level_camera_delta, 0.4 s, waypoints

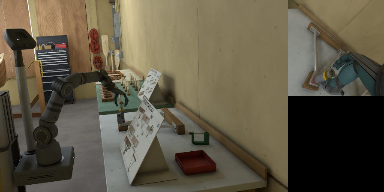R -166 422 1722, 0 100 0, 99 0 -14, 38, tips 13 12 105, 18 61 105, 3 63 105. Base. Camera 587, -1 21 98, 100 6 0

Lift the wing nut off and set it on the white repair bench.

R499509500500500500489t500508500i500498500m500495500 B500500499
